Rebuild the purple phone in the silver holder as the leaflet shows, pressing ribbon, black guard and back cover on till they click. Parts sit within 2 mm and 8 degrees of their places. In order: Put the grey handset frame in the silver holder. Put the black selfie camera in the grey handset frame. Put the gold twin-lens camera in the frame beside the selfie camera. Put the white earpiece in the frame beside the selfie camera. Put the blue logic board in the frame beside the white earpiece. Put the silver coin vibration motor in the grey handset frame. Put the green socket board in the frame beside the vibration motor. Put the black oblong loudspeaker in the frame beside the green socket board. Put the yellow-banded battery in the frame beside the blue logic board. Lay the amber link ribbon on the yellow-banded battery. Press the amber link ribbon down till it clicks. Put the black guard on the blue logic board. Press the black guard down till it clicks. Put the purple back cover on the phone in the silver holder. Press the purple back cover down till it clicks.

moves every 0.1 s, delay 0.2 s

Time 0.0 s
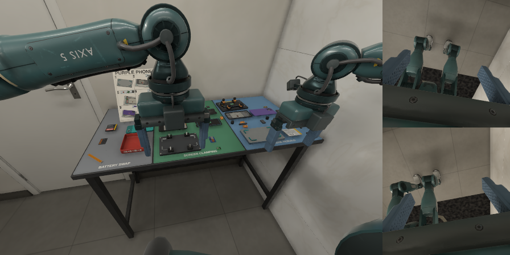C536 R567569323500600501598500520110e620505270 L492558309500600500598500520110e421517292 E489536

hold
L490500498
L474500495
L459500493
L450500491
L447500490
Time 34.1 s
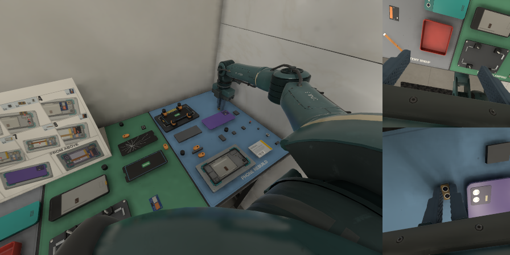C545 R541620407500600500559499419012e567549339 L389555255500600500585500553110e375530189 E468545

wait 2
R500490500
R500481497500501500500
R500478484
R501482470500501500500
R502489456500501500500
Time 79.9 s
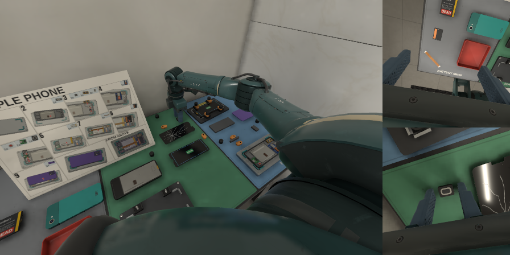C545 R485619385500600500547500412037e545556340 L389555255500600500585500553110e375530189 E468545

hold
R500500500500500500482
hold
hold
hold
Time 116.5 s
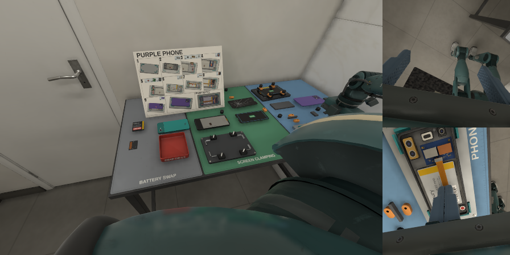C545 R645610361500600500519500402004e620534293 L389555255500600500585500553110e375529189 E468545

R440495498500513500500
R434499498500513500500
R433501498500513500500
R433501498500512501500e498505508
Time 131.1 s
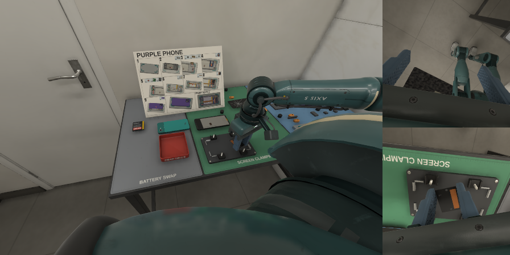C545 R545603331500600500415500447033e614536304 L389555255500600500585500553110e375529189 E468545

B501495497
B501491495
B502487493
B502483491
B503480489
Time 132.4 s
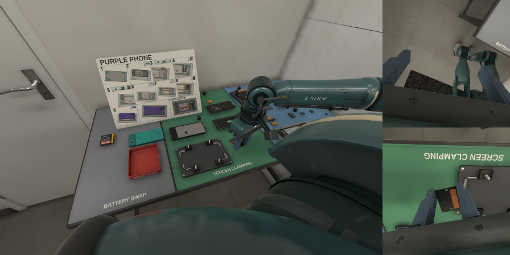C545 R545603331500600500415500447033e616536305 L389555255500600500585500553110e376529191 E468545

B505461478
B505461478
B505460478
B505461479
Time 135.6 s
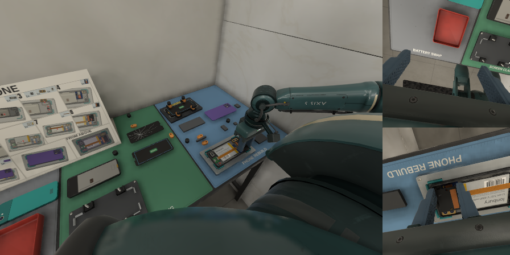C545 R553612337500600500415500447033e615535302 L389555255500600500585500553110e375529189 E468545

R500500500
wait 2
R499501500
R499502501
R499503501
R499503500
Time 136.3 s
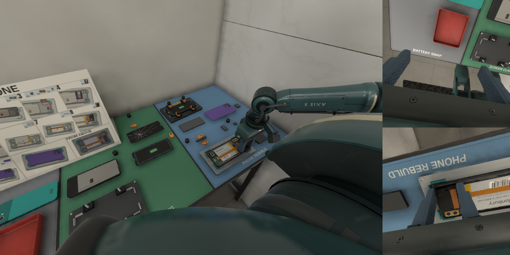C545 R554613337500600500415500447033e615534302 L389555255500600500585500553110e375529189 E468545

hold
R500501500
hold
hold
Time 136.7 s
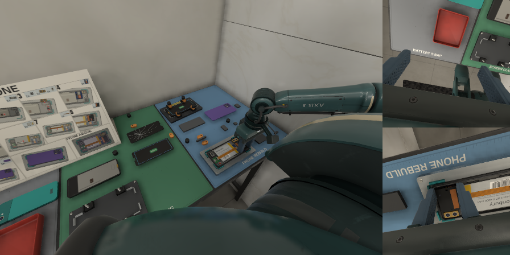C545 R553614337500600500415500447033e615535303 L389555255500600500585500553110e375529189 E468545

R500500500500500500510
R500500500500500500508
hold
hold
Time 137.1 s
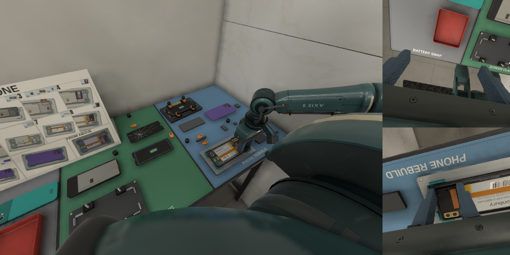C545 R553614337500600500415500447036e615535303 L389555255500600500585500553110e375529189 E468545

hold
hold
R496498507
R493496513
R494497510
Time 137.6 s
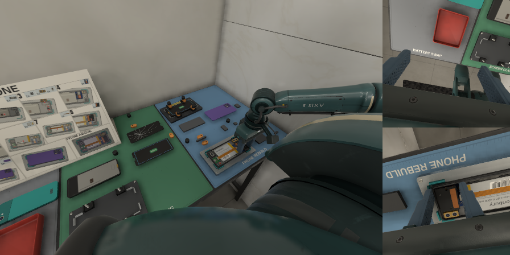C545 R553614337500600500415500447041e615535303 L389555255500600500585500553110e375529189 E468545

hold
hold
R500500500500500500471
hold
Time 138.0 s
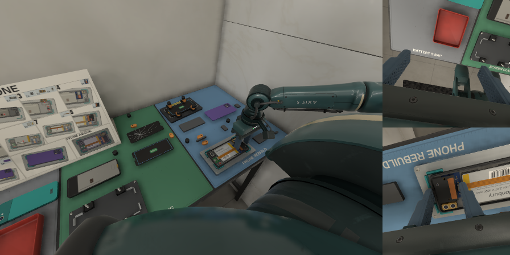C545 R551613341500600500415500447041e614537305 L389555255500600500585500553110e375529189 E468545

hold
hold
hold
hold
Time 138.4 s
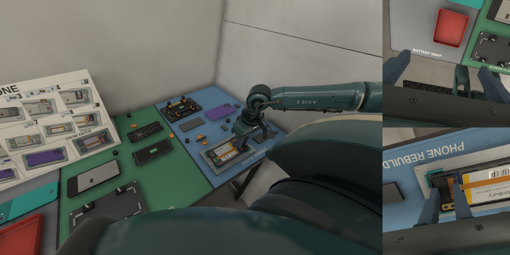C545 R551613341500600500415500447013e614537305 L389555255500600500585500553110e375529189 E468545

hold
R500502500
R500504500
R500506500
R500506500
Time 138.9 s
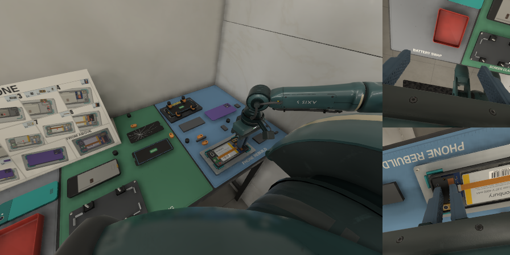C545 R551614341500600500415500447012e614537305 L389555255500600500585500553110e375529189 E468545

R500508500
R501510500
hold
hold
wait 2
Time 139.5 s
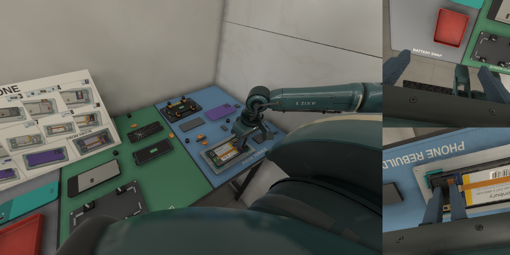C544 R551614341500600500415500447012e614537306 L389555255500600500585500553110e375529189 E468545

hold
R501512500
R501514500
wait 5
R500506500
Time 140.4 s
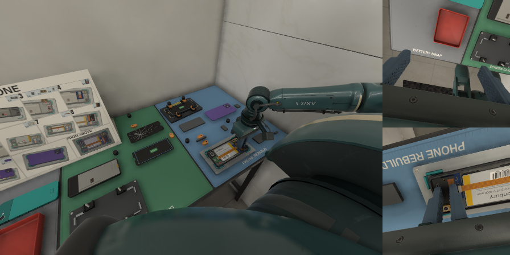C544 R551615341500600500415500447012e614537306 L389555255500600500585500553110e375529189 E468545

R500498501499499500500
R499492506500494500500
R498486513501486500540
R495489527500476500540
R492495542500469500540
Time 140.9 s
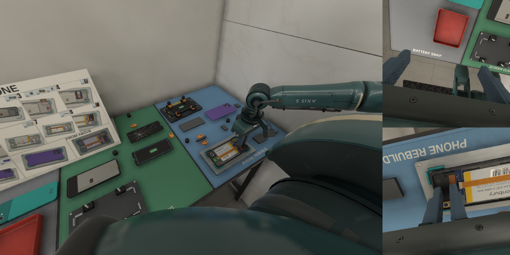C545 R551612342500600500418500442012e613537306 L389554255500600500585500553110e375529189 E468545

R490500552500465500540
R489500555500464500540
R489500556500464500540
R489500557501464500539e468513529
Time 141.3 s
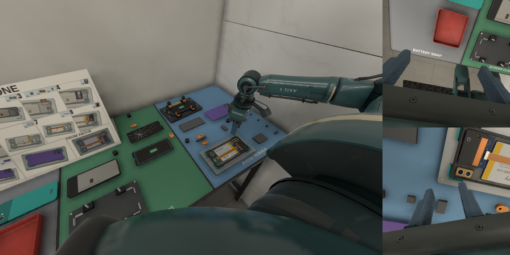C545 R548610360500600500452500412044e607542314 L389554255500600500585500553110e375529189 E468545

R490500555501464500500
R491500553501464500500
R492502545501465500500
R493503537501466500500
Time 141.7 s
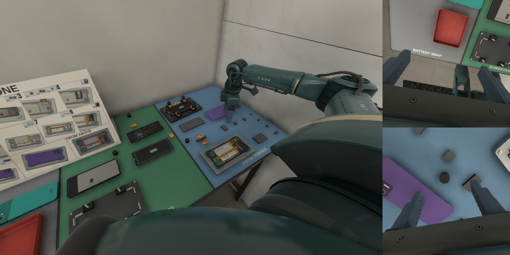C545 R543610386500600499509499400085e590549329 L389554255500600500585500553110e375529189 E468545

R496506526501471499500
R498507516501479499500
R499505507500489500500
hold
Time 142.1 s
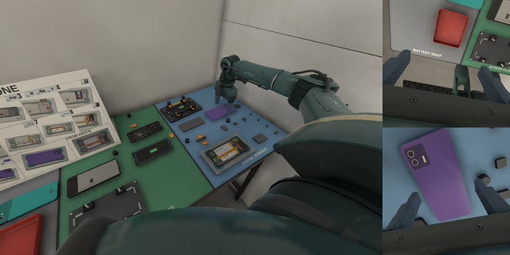C545 R541612397500600500546499411088e581551334 L389554255500600500585500553110e375529189 E468545

R500501501
R500500501501500500500
R500500500
hold
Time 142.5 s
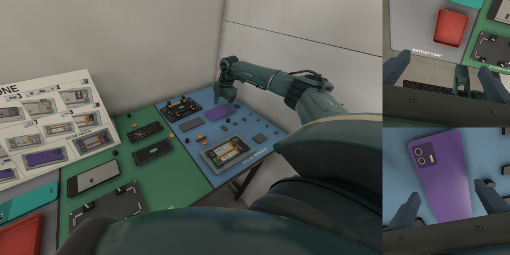C545 R540613399500600500552500414088e578552335 L389554255500600500585500553110e375529189 E468545

R501501500
R500506500
R499511499
R499511499
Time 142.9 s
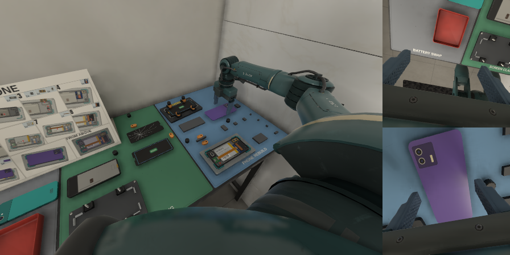C545 R540613399500600500552500414088e579552334 L389554255500600500585500553110e375529189 E468545

R499508500
hold
hold
R500500500
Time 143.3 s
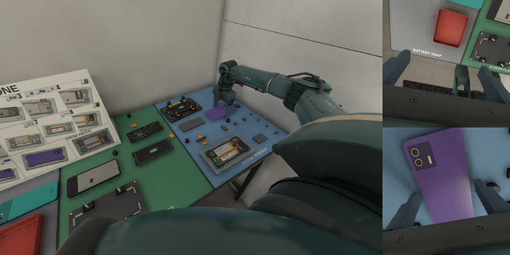C545 R540617398500600500552500414088e578553334 L389554255500600500585500553110e375529189 E468545

hold
R500500500500500500483
hold
hold
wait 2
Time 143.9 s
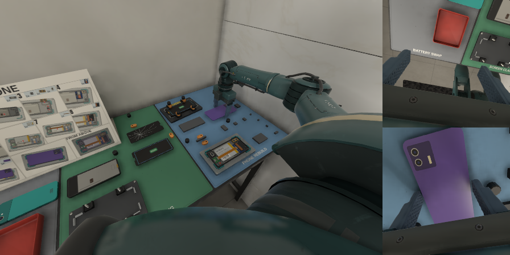C545 R540617398500600500552500414076e578553334 L389554255500600500585500553110e375529189 E468545

hold
R500491499
R500483496
R498482484
R495487469
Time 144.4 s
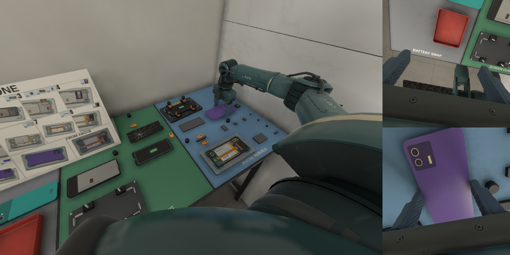C545 R540615398500600500552500414075e578553334 L389554255500600500585500553110e375529189 E468545

R494494457
R493498451
R492501448
R492501448
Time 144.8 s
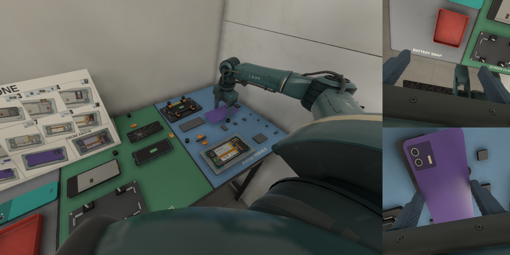C545 R538610384500600501552501414075e587550330 L389554255500600500585500553110e375529189 E468545

R493501451
R494500455
R494501462
R495500469
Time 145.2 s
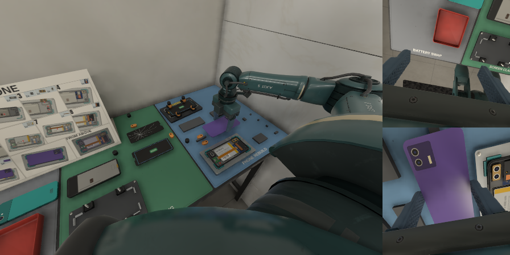C545 R535610363500600501552501415075e597548324 L389554255500600500585500553110e375529189 E468545

R497500477
R498500485499499500500
R499501493
R500501498499500500500
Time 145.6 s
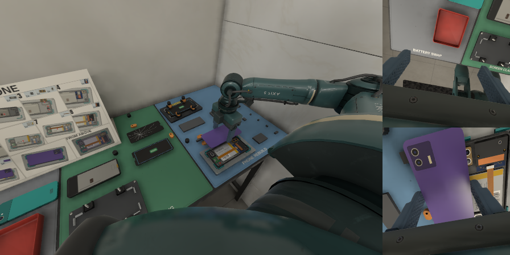C545 R533610351500600501552500415075e601547321 L389554255500600500585500553110e375529189 E468545

R500500500
hold
R500500498
R504502487
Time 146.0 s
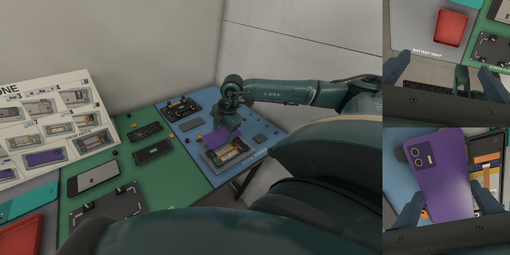C545 R533610350500600500552499415075e601547320 L389554255500600500585500553110e375529189 E468545

R508504476
R509505471
R509505472
R507504479
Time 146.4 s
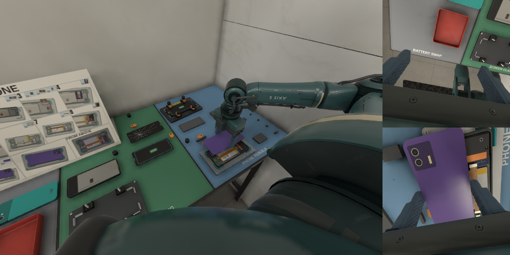C545 R535611343500600500552500415075e603545318 L389554255500600500585500553110e375529189 E468545

R505503486
R502503493500500501500
R501504498
R500504499
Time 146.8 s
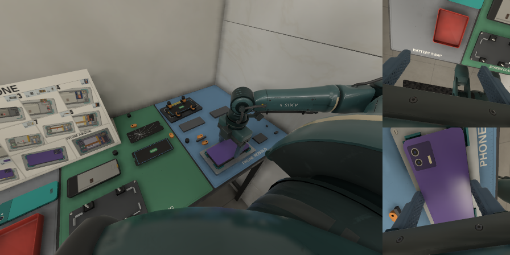C545 R537613335500600500552500415075e607543314 L389554255500600500585500553110e375529189 E468545

R500504500
hold
hold
hold
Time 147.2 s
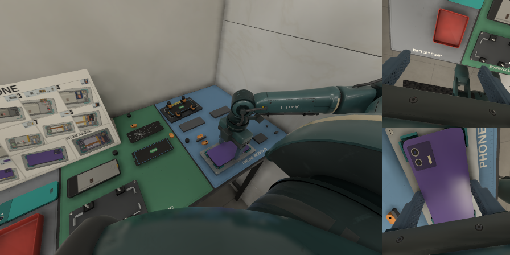C545 R538614335500600500552500415075e608543313 L389554255500600500585500553110e375529189 E468545

R499501500500500500511
hold
R500500500
hold
hold
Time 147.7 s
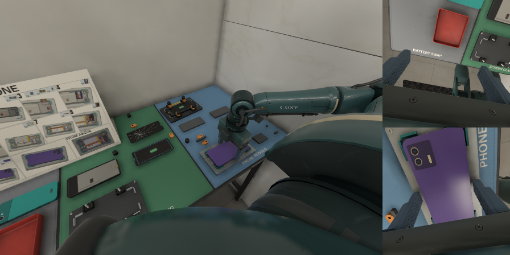C545 R537615335500600500552500415086e608543314 L389554255500600500585500553110e375529189 E468545

hold
R500497500
R500494500
R500495500
hold
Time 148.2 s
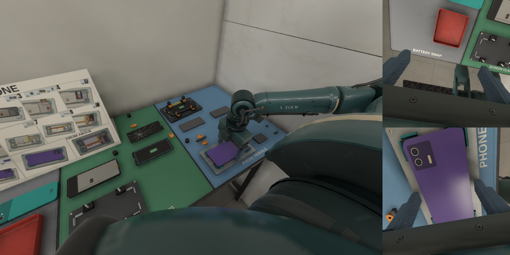C545 R538614335500600500552500415086e608543313 L389554255500600500585500553110e375529189 E468545

R500500500
R500500500500500500460
R500500500500500500460
R500500500500500500460
